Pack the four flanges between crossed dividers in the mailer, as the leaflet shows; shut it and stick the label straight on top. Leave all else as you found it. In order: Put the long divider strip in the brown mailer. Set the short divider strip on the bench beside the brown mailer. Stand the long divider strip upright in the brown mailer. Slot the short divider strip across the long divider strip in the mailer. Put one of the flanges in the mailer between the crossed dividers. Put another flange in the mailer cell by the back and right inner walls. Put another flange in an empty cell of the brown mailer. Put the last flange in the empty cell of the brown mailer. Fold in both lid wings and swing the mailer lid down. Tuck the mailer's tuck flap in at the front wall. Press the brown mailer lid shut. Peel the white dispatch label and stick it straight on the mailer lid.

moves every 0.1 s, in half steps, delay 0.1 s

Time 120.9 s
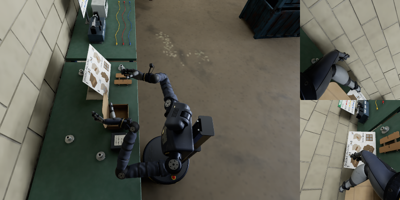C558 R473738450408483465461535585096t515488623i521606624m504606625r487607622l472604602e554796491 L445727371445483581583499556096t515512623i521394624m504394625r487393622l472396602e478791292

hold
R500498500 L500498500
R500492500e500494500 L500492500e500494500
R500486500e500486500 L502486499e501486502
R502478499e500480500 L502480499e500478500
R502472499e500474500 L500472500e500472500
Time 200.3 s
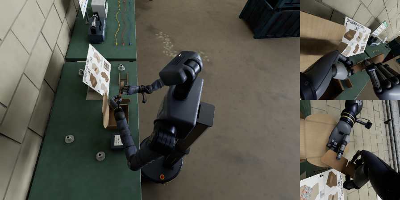C558 R464768435408522532461440430029t517517607i516578608m506545565r490542558l478541552e586744471 L462776423535538586594485469000t515460624i524446626m507445625r490460564l479461558e498763300

Lr500500497l501499497
Lt501488496r500500497
Lr500500497l500500498
Rt499503499r500501500 Lr500500497l500500498
Rt500501500i500498500
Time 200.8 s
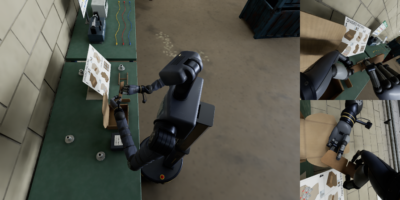C558 R464768435408522532461440430029t517517607i516578608m506545565r490542558l478541552e586744471 L462776423535538586594485469000t515460624i524447625m506446625r490460561l479460555e498763300

Rt500499500i500500501r500499500 Lm500505498r500499497l500499498
Rt500498500i500502503r500499500
Rt499496502i499504505
Rt499495504i499505507 Lr499499499l500499499
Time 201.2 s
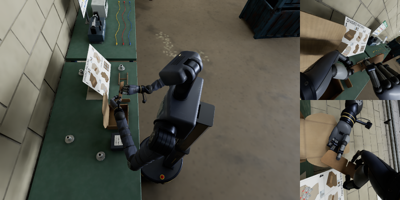C558 R464768435408522532461440430031t517516607i516579610m506545565r490541558l478541552e586744471 L462776423535538586594485469000t515460624i524447625m506446625r490459557l479460552e498763300

Rt499494509i500506509m500499504r500500502l500499502
Ri500504506m500500506r500500504l500499504
Rt499498505i500501502m500500506r500499503l500499503 Lr500498499l500499499
Rt499499501m500500505r500500502
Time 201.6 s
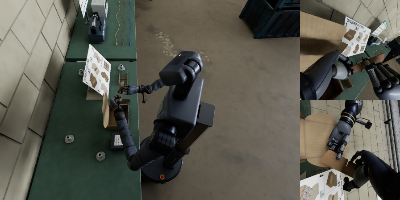C558 R464768435408522532461440430040t516510615i516586619m506544568r490541559l478540554e586744471 L462776423535538586594485469000t515460624i524447625m506446625r490459557l478459551e498763300

Rt499499501m500499504r500500502l500500502
Rr500500502
Rr500500502
R506498498r500500502l501500502
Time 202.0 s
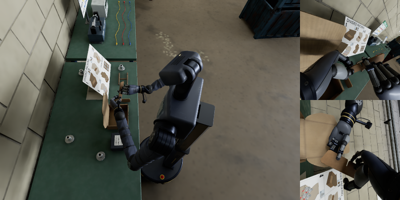C558 R464768435408522532461440430041t515508617i515585618m506543574r490541563l478540557e586744471 L462776423535538586594485469000t515460624i524447625m506446625r490457556l478458551e498763300

R515496496r500500502
R534492491r500500502
R553486486l500500501
R559486507l500499501 L502502496497498502500
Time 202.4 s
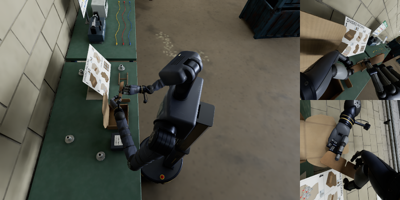C558 R468767434408522532461440430041t515508617i515585618m506543574r490541565l479540559e588742471 L462776423535538586594485469000t515460624i524447625m506446625r490457556l478458551e498763300

R551488536 L501506489491496505500
R531496562494506499500 L503514478483492508500
R508506575488512497500r500500501 L502520470479486512500
R490518574482518494500 L503524465474484513500
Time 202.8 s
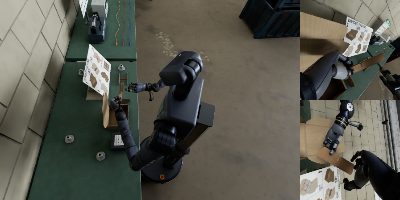C558 R478765442409524534459438433041t515508617i515585618m506543574r490541565l478539560e594730478 L462779420529547583596487474000t515460624i524447625m506446625r490457556l478458551e504765299

R483524566478524492500e505518483 L503524465473484514500
R480524559475528491500 L503526462471484515500
R482524558475528491500 L502526458468484515500
R481526560477526493500 L499524453468486515500
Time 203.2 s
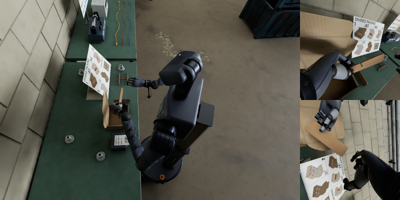C558 R475770457417535544445432452041t515508617i515585618m506543574r490541566l478539560e595735475 L462785411514566574599493488000t515460624i524447625m506446625r490457556l478458551e513767300

R483526562475526491500 L495526451469488512500
R483526562475528491500 L490524449469490509500e503500490
R481524560477528493500 L489522450466490509500e497498492
R483524559478526492500 L489516457466490509500
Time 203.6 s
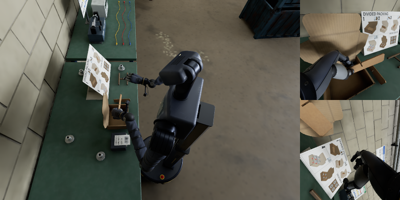C558 R472776471429549551434429477041t515508617i515585618m506543574r490541566l478539560e594740471 L460791400502582558600499497000t515460624i524447625m506446625r490457556l478458551e515768298

R483524559478524492500 L493510465467490506500
R483524562475526491500 L495506474465490504500
R479524564474528493500 L497502480465490504500
R477524564475528494500 L497500487472492504500
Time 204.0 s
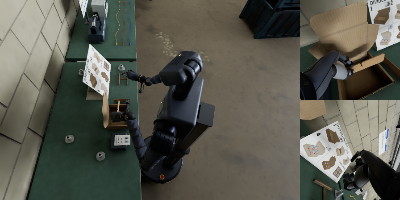C558 R468782484443562554428431502041t515508617i515585618m506543574r490541566l478539560e589745468 L458793392494593535600504505000t515460624i524447625m506446625r490457556l478458551e515768303

R475522565477526493500e456508509 L498500491481494502500
R474520564477526493500e454502516 L499500496490498500500
R474518564477526493500 L500500497496500501500
R474520564475524494500
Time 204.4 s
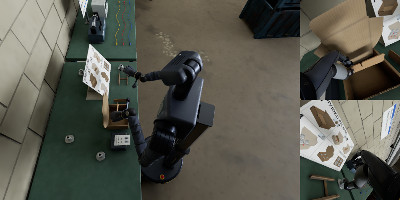C558 R463787498456574551428437529041t515508617i515585618m506543574r490541566l478539560e579746470 L458793390492597524600506507000t515460624i524447625m506446625r490457556l478458551e514768306

R473520567475524494500 L500500500
R474520571474526493500 Lm499506497
R475520575474526493500
R477522581474524493500
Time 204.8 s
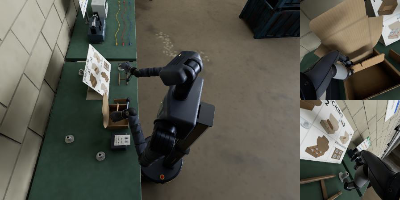C558 R458792511467583545432447550041t515508617i515585618m506543574r490541566l478539560e570747472 L458793390492597523600507507000t515460624i524447625m506446625r490457556l478458551e514768306

R478524586474524493500
R482524588474524493500
R487524584475524494500
R490518569481520495500
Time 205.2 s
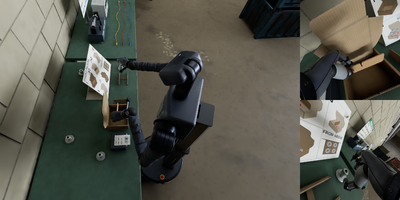C558 R454798531480593530442464573041t515508617i515585618m506543574r490541566l478539560e551743475 L458793390492597523600507507000t515460624i524447625m505446625r490457556l478458551e514768306

R493512546486514495500
R497506525493506498500
R501502507497502500500
hold
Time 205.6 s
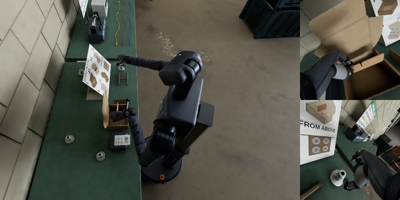C558 R453801539485596523447473580041t515508617i515585618m506543574r490541566l478539560e544741475 L458793390492597523600507507000t515460624i524447625m505446625r490457556l478458551e514768306

hold
hold
Rt501499501i500502502m500500503
Rt502493505i502508506m499503518
R500498500t499487507i505515507m499522541
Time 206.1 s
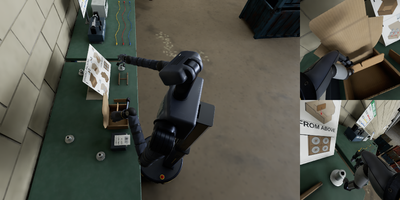C558 R453801539485596523447473581041t515508617i515586619m506543574r490541566l478539560e544741475 L458793390492597523600507507000t515460624i524447625m505446625r490457556l478458551e514768306

Rt498483505i508517504m500545546
Rt499488502i506509501m501554533
Rt501493499i504505499
Rt501497499m501525501
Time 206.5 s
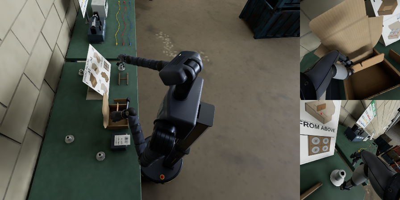C558 R453801539485596523447473581092t514490624i523604625m506590626r490541566l478539560e544740475 L458793390492597523600507507000t515460624i524447625m505446625r490457556l478458551e514768306

R500500500
hold
Rt500499500m500502500
hold
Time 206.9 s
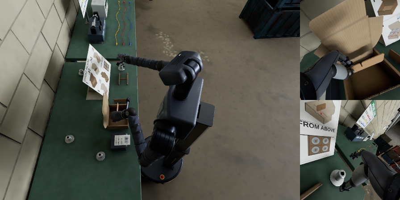C558 R453801539485596523447473581096t515488623i524606624m506607625r490541566l478539560e544740475 L458793390492597523600507507000t515460624i524447625m505446625r490457556l478458551e514768306

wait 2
Rt500506501i500491501m500494500 L498512501500496497500
Rt500512501i500485501m500488500 L500526503499492493500
Ri500486501 L500538503499492493500
Rt500513500i500488500m500488500 L500548503499496496500e500500503
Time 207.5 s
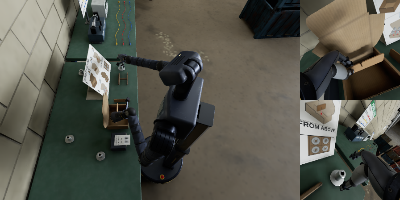C558 R453801539485596523447473581091t515493624i524597625m506601625r490541566l478539560e544740475 L458796390493597523599504510000t515460624i524447625m505446625r490457556l478458551e515768307

Rt500513500i500488500m500488500 L498554501500498497500
Rt500514500i500490500m500488500 L499552498
Rt500506500i500495500m500489500 L500542497
Rt500505500i500498500m500495500 L502528499
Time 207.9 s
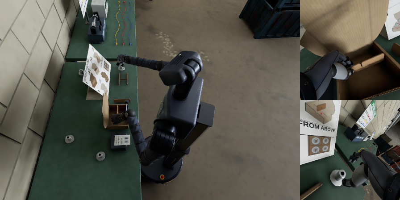C558 R453801539485596523447473581057t515511624i524581626m506584625r490541566l478539560e544741475 L458808390496597523599502512000t515460624i524447625m505446625r490457556l478458551e516768307

Rt500501500i500499500m500499500 L500516500
Rt500506500i500496500m500499500r500500498l501501498 L500510500
Rt500501500i500499500r500499500l501500500
Rt500505500i500497500m500495500r500500499l501500499
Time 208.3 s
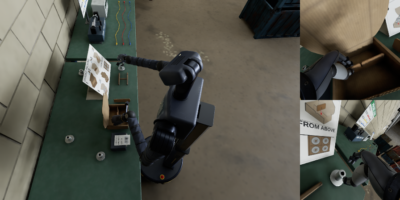C558 R453801539485596523447473581052t515514624i524579626m506581626r490541566l478539559e544741475 L458811390495597523599502512000t515460624i524447625m505446625r490457556l478458551e516768307

Rt500499500i500501500m500499500r500500501l500500501
Ri500501500
hold
L500502500
hold
L500502500
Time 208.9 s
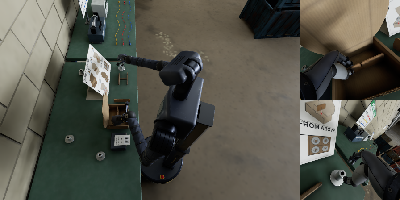C558 R453801539485596523447473581049t515515624i524579626m506579626r490540566l479539560e544740475 L458812390495597523599502512000t515460624i524447625m505446625r490457556l478458551e516768307

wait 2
Lt500494498i499503499m500503499
Lt500499500i500501500m500501500
Lt500502500i500498500m500498500
Lt500503500i500497500m500497500
Lt500504500i500496500m500496500
Lt500508500i500491500m500492500r500501502l500501501
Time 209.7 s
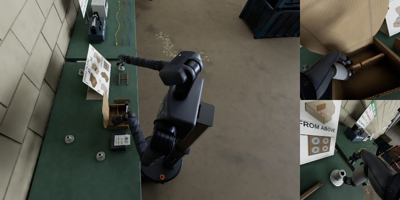C558 R453801539485596523447473581049t515515624i524579626m506579626r490540566l479539560e544741475 L458812390495597523599502512002t514462624i524445625m506444625r490457556l478458551e516768307

Lr500503503l501503503
Lt501506500r500502506l500501504
Lm501498500r500501504l501502504
Lr500500503l501501506
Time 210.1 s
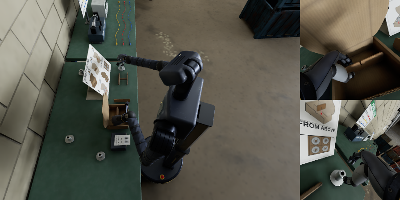C558 R453801539485596523447473581049t515515624i524579626m506579626r490540566l479539560e544741475 L458812390495597523599502512018t514469624i524437625m506437625r490460559l478460553e516768307

L500496500r500500502l501501505
L500488500r500500502l500500505
L500468500r500500502l500500502
L500444500498502501500r500500502
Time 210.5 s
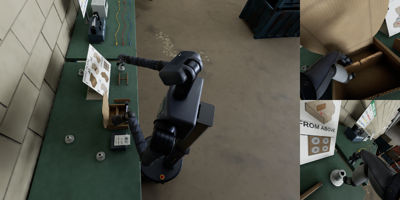C558 R453801539485596523447473581049t515515624i524579626m506579626r490540566l479539560e544741475 L458811390495597523599502512020t515471624i524436625m507436625r490460563l479461559e516768307

L503436508497508502500r500500502e484498505
L509450518494516505500r500500502e478496507
L511470527489524509500
L512482531489528511500
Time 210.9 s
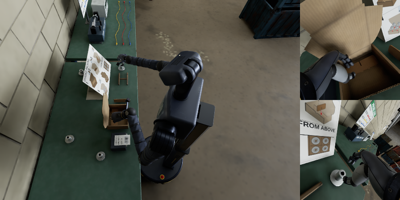C558 R453801539485596523447473581049t515515624i524579626m506579626r490540566l479539560e544740475 L459799393494598520600505504020t515471624i524436625m507436625r490460566l479461560e512768309

L513488533489530511500
L515490532489532511500
L514490534489532511500
L514490534489532511500
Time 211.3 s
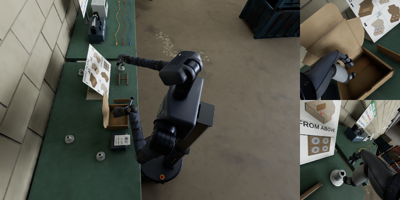C558 R453801539485596523447473581049t515515624i524579626m506579626r490540566l479539560e544740475 L461796400489599513597513481020t515471624i524436625m507436625r490460566l479461560e508767311

L514490534487532513500
L514490534487532513500e471492512
L514488534489530511500e470490513
L516490533487530510500
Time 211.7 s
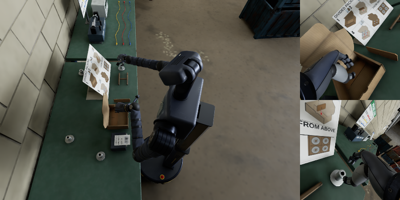C558 R453801539485596523447473581049t515515624i524579626m506579626r490540566l479539560e544741475 L464794406483598507590518460020t515471624i524436625m507436625r490460566l479461560e504765313

L516490533487532510500
L516490533489532511500
L514492534489532511500
L514498534489532511500
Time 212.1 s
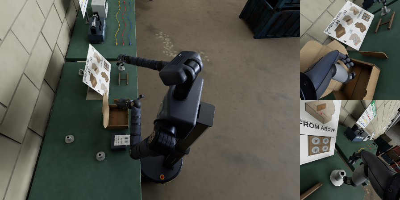C558 R453801539485596523447473581049t515515624i524579626m506579626r490540566l479539560e544741475 L467792414475597502574520436020t515471624i524436625m507436625r490460566l479461560e498763317

L511504537489532511500
L508510537489532511500
L508514537489532511500
L508514537489530511500
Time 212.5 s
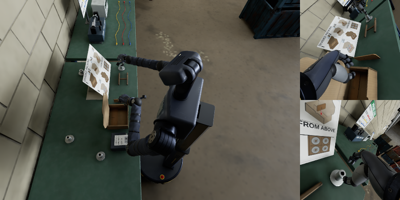C558 R453801539485596523447473581049t515515624i524579626m506579626r490540566l479539560e544741475 L469793421468595500558520421020t515471624i524436625m507436625r490460566l479461560e494761321

L508514537487530510500e474482525
L508514537487532510500e473480527
L508516537489532511500e477480526
L510514538489532511500e475476530
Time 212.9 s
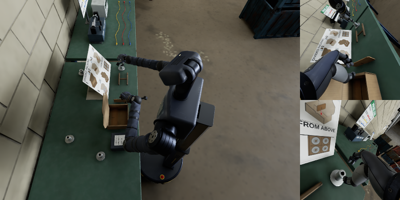C558 R453801539485596523447473581049t515515624i524579626m506579626r490540566l479539560e544741475 L470796429460592500536515408020t515471624i524436625m507436625r490460566l479461560e489757326

L510514538489532511500e466468534
L508516537489532511500e467466536
L506514531490528510500e479472532
L504510525492520506500
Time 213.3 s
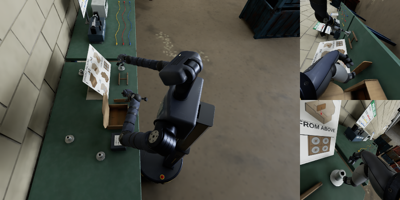C558 R453801539485596523447473581049t515515624i524579626m506579626r490540566l479539560e544740475 L472799438451587502510508401020t515471624i524436625m507436625r490460566l479461560e482750335

L504504515495512504500
L502502506498506501500
hold
hold
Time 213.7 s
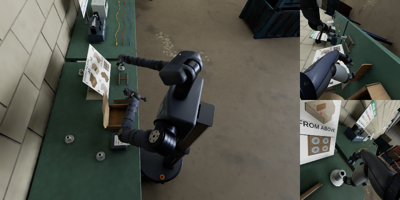C558 R453801539485596523447473581049t515515624i524579626m506579626r490540566l479539560e544740475 L473801441449586503502505400020t515471624i524436625m507436625r490460566l479461560e482748337

hold
Rt500497501i499504501m500496498
Rt500490501i497510501m499479487
Rt500482500i495520500m499467468
Rt500479499i494519499m500471458
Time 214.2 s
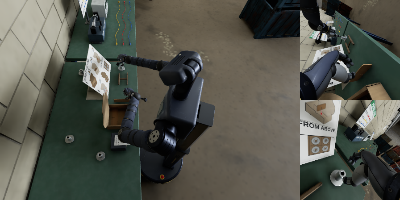C558 R453801539485596523447473581052t515511625i523583626m506573622r490540566l479539560e544740475 L472800441450586503502505400020t515471624i524436625m507436625r490460566l479461560e482748337

Rt501486499i494516497m501484466
Rt500492499
Rt500495499m500498493
Rm500500495
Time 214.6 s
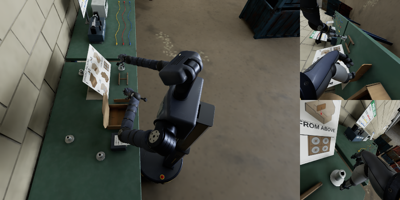C558 R453801539485596523447473581068t515491624i515605624m506543579r490540566l479539560e544740475 L472800441450586503502505400020t515471624i524436625m507436625r490460566l479461560e482748337

L500498497
L501492492503496495500
R500498497 L500482484507492489500
R502496483500496500500 L499472476511488481500
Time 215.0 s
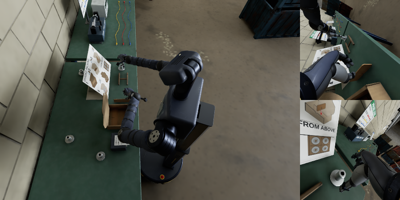C558 R453801539485596523447473581071t515488623i515605624m506543575r490540566l479539560e544740475 L473800440451587504503506400020t515471624i524436625m507436625r490460566l479461560e481748336

R504492466499490498500e530498512 L498464468514486476500
R507486441500484497500 L500458464516484475500
R510482419499480496500 L500458464516482472500
R510482403496476495500 L500458464516482472500
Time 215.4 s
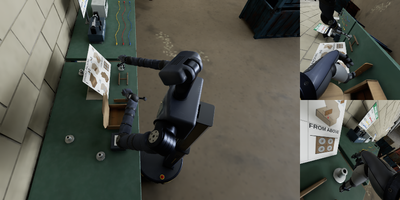C558 R454799530484596522440473576071t515488623i515605624m506543575r490540566l479539560e553741477 L473792434467594509516515403020t515471624i524436625m507436625r490460566l479461560e479751325

R509484399496476495500 L499462463516482475500
R507488398496478495500 L496468462516482475500
R507492398496480495500e528496503 L495476458516482472500e502508448
R505492397498480494500 L491486453516482472500
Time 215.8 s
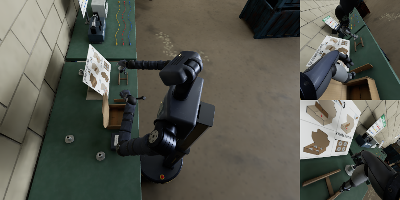C558 R456796511484597518429476567072t515488623i515605624m506543575r490540566l479539560e560741478 L473785427482597517531522407020t515471624i524436625m507436625r490460566l479461560e480753317

R505494397498480494500 L490494449515482473500
R507496395496482495500 L489498447516482475500
R507496395496482495500 L491498446517482474500
R508496397498482494500 L491498446516482472500
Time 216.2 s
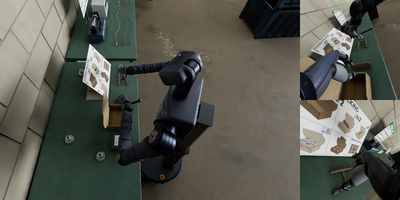C558 R457795489486598514420480556072t515488623i515605624m506543575r490540566l479539560e564742477 L472783417498596527547525415020t515471624i524436625m507436625r490460566l479461560e483755303

R507494398498482494500e497510490 L489498447516482472500
R508494400498482494500e494510492 L489500447516484475500
R509492401497482492500 L490500449516484475500
R511490400495480494500 L490500449515482473500
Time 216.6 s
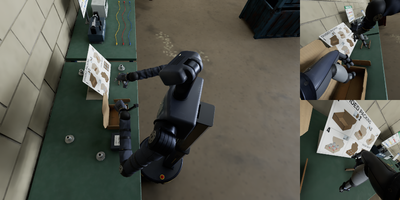C558 R459793464489599511411485544072t515488623i515605624m506543575r490540566l479539560e563745474 L471782405514590541564523427020t515471624i524436625m507436625r490460566l479461560e489756286

R512488399495476494500 L490498449516482472500
R513490400495474491500 L491500446517482474500
R507490403495474491500 L491500446517482474500
R502496405495474491500 L491500446516482472500
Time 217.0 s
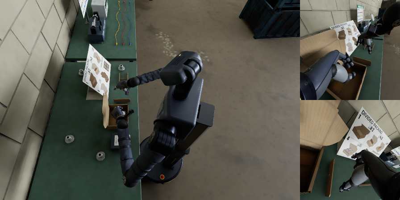C558 R462792445492599507405490530072t515488623i515605624m506543575r490540566l479539560e561748472 L469781395524582553576518437020t515471624i524436625m507436625r490460566l479461560e494754276

R496504404495472494500e464514477 L492500448516482472500
R488514403495474494500e458516472 L492502448517482474500
R483522404495476494500 L492502448517482474500
R480524404496478495500 L491502446515484473500
